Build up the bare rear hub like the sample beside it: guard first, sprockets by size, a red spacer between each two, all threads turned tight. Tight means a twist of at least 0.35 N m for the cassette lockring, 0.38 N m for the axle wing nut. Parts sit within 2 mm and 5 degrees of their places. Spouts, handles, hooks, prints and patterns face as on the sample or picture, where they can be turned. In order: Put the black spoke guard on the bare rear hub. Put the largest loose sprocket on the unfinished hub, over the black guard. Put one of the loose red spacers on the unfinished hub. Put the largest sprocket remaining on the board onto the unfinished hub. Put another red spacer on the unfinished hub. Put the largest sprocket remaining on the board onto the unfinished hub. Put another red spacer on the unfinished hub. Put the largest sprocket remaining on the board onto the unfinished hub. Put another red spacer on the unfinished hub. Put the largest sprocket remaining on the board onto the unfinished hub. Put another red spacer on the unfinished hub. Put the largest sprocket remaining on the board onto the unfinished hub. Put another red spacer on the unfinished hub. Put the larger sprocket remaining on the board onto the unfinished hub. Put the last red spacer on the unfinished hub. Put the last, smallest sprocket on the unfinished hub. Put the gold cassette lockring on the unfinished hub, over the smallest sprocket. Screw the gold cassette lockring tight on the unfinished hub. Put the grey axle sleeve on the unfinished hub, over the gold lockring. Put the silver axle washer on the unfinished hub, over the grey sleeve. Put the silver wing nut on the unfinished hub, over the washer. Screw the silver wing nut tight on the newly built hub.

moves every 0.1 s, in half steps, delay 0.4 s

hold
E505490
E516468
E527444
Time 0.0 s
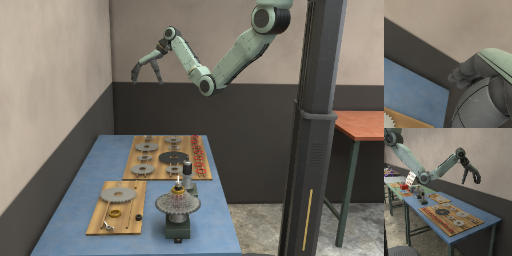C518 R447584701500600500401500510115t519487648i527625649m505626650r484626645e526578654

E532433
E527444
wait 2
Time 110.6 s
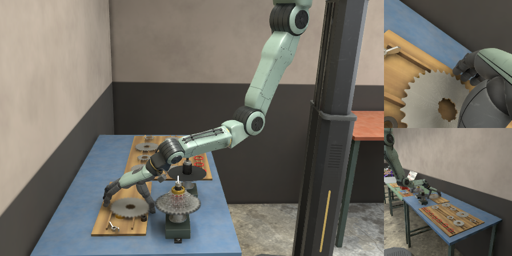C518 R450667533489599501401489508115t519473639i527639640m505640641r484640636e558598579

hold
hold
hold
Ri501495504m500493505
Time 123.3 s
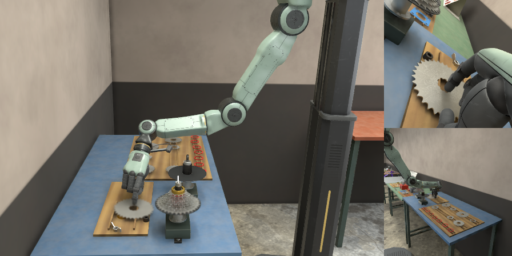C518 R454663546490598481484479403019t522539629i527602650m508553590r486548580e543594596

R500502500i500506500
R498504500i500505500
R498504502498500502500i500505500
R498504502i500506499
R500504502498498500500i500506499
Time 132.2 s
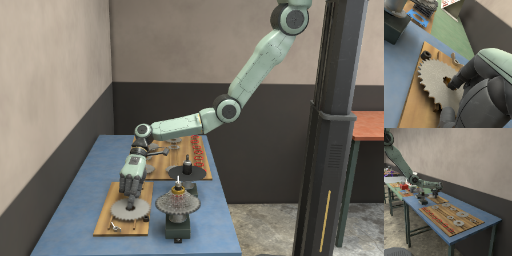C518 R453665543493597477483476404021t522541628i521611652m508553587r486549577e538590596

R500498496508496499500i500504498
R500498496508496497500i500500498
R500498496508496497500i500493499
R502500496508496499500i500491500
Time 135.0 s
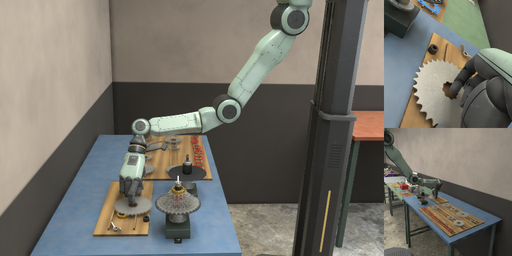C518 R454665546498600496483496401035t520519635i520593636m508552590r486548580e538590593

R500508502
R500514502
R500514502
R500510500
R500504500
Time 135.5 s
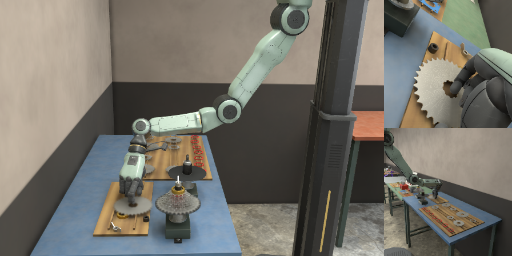C518 R454665546498600496483496402034t521519635i520593636m508552590r486548580e538590593

hold
R502504500498500498500
Rt499499500
hold
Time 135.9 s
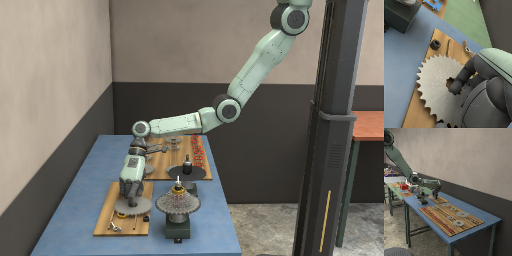C518 R454667546498600496483496402034t521519635i520593636m508552590r486548580e537589593

R500504498500500500500t501502496i501498496
Rt502506495i502494494
Rt502509495i502492495
R500500500t500504500i500498500
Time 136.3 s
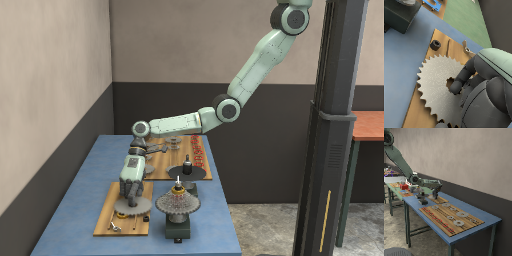C518 R454667546498600496483496402034t521519634i520593636m508552590r486548580e537589593

Rt499501502i500498501m500500499r500500499
Rm500500497r500500497
Rt499501500i500497499m500500496r500500496
Rt500502499m500500496
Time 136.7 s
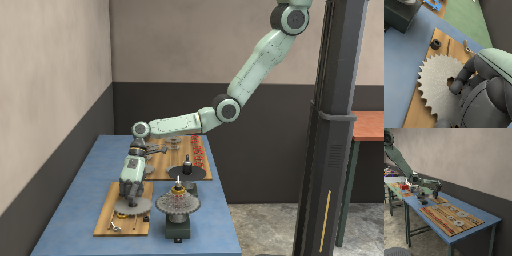C518 R454668546498600496483496402027t522524630i522589631m508552590r486548580e537589593

Rm500500497r500501497
hold
hold
hold
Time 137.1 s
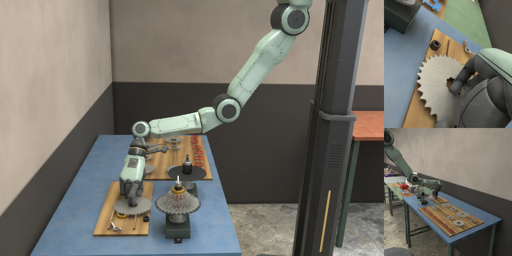C518 R454667546498600496483495402028t521523631i522589632m508552586r486549577e537589593

hold
R500500500
hold
R502498500i500498499m500500499
R502494500
R500490500
R498484500t501503497i501497498
R500480500t501504497i501496498r500500499
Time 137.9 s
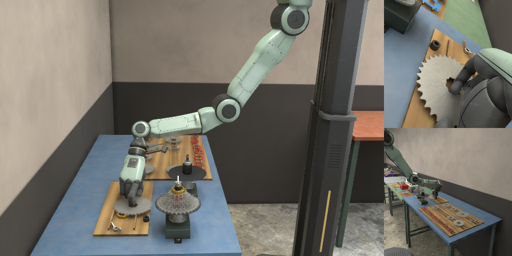C518 R454667546498600496483496402027t521524631i522588631m508552584r486549574e537590593

R500480502t501506497i501494498m500500499
Ri501493498m500501498r500500498
Rt500506499i501492498m500501497r500501498
hold
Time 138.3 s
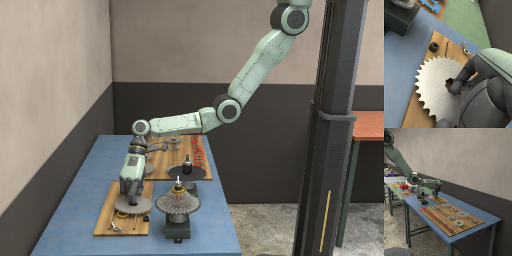C518 R454665546498600496483496402027t522524629i522588631m508552583r486549574e538590593

Rt500508498i501491497m500500498r500501498
R500492500
R502474500t500509498i501490497m500500498r500501497
R504454502t500506499i501493498r500500498
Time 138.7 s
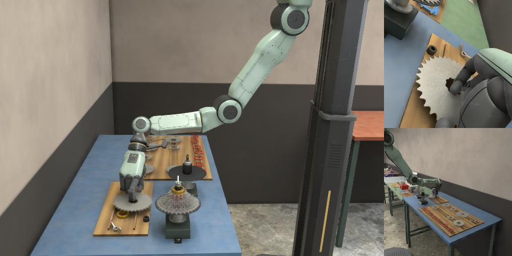C518 R454663546498600496483496402027t522525629i522588631m508553581r486550572e538590593

R509434505496502500500t500504499i501495498m500500501r500499501
R515422509494504501500
R524418514494504499500m500500503r500499503
R532422519494504499500
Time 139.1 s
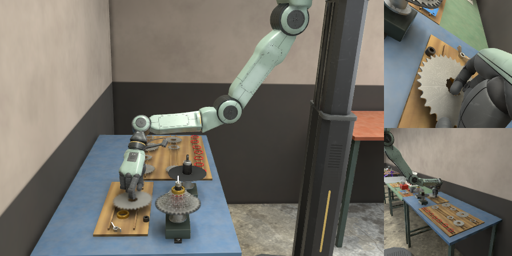C518 R454661546498600496483496402026t522525629i522588631m508553579r486551570e539591593

R541428524494504499500
R547434529492506499500m500499502r500500502
R554440533492506499500
R560448536492506499500
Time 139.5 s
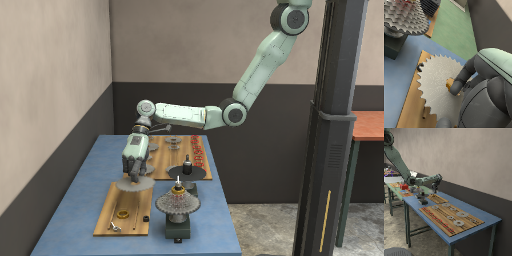C518 R457644548497600493481492402026t522525629i522588631m508553580r486550571e544594595

R564456540492504499500
R569464541492504499500
R571470541492506497500
R573478543492506497500
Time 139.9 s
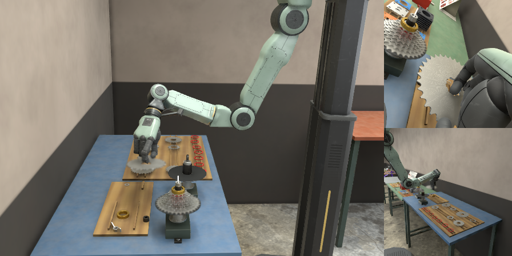C518 R469628555496599487476486404026t522525629i522588631m508552583r486550574e557600600

R575486545494504499500
R575498545494504499500
R571516541494504499500
R560532534496502498500
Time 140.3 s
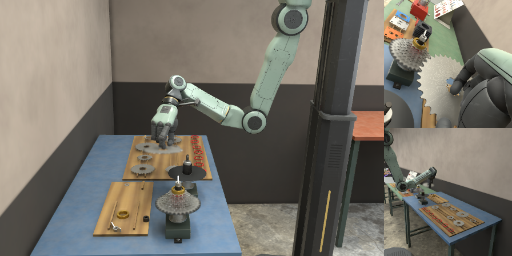C518 R482620563495598481472481406026t522525629i522588631m508552583r486550574e568603602

R536542522498502498500
R517540510
R506524503
hold
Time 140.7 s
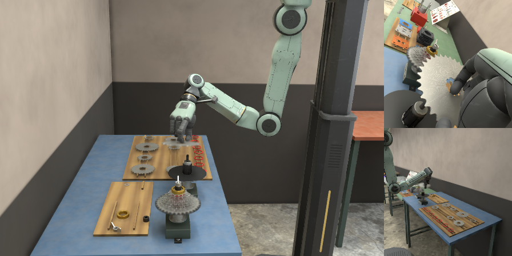C518 R500621573494597476468476408026t522525629i522588631m508552583r486550574e588606603

hold
R500504500503502508500
R500510498507504513500
R502514498
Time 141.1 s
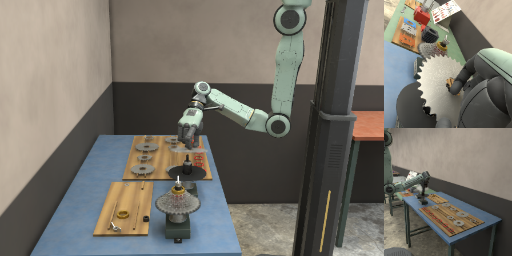C518 R504627575494597476467475409026t522525629i522588631m508552583r486550574e592606602

R502514500
R500514500
R500512500
R502510500500500502500
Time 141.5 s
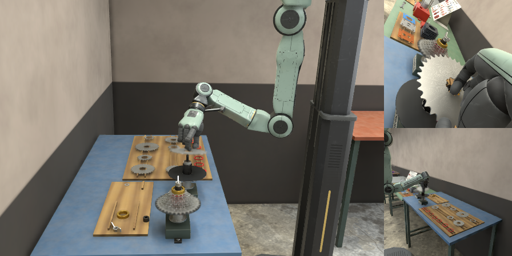C518 R504629575489597479467476409026t522525629i522588631m508552583r486550574e595606601

R502506500
R500502500
hold
hold
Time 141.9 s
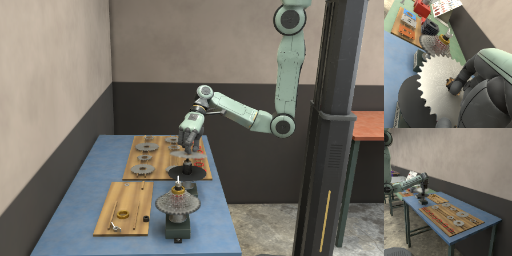C518 R504632575488597479467477408026t522525629i522588631m508552583r486550574e597606601

R498500502496500500500
R500500504492500503500
R500498502
hold
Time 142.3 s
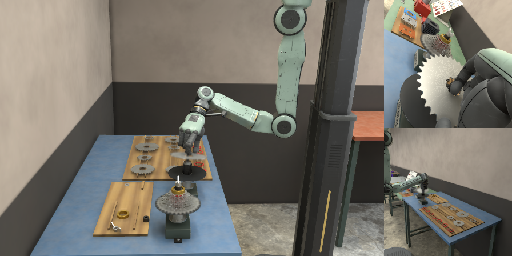C518 R504632575488597479467476408026t522525629i522588631m508552583r486550574e597606601

R500498500
hold
Rt500501500i500503499
Rt500501500i501506502
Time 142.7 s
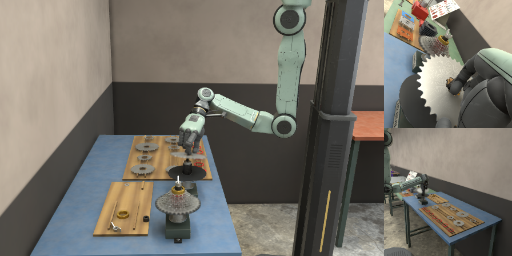C518 R504633576487596476468473409026t522525629i522588631m508552583r486550574e598606601

Rt500499500i502497502
Rt500499500i502497502
Ri502497502
Ri502497501
Ri502497501
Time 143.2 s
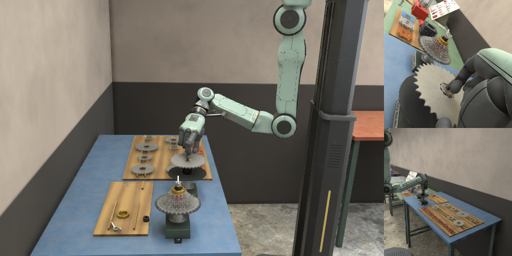C518 R504632576487596476468473409027t522525629i523591633m508552583r486550574e597606601

Ri502497501
Ri502497501
Ri501497501
Ri501497501
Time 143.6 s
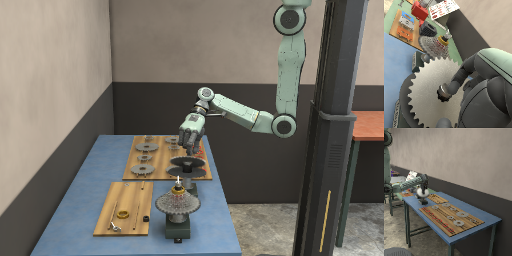C518 R504632576487596476468473409025t522525629i525586634m508552583r486550574e597606601

Ri500497501
Ri500497501
Ri500497501
Ri500497501
Ri500497501
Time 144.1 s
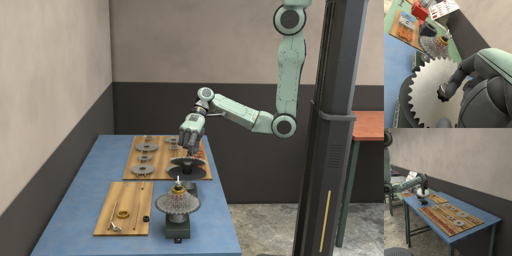C518 R504632576487596476468473409023t522525629i528582636m508552583r486550574e597606601

Ri500497501
Ri500497501
Ri500497501
Ri500497501
hold
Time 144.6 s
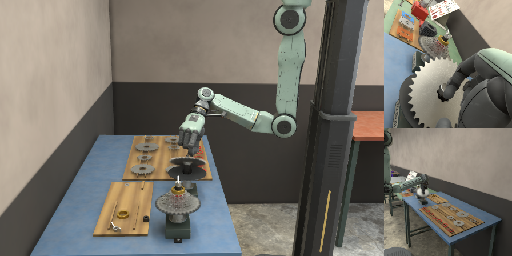C518 R504632576487596476468473409021t522525629i528578637m508552583r486550574e597606601

Ri500500501
R500498500i500503503
R500482502502494498500
R498466502506486495500i500503503
R494462499507478493500i500504503
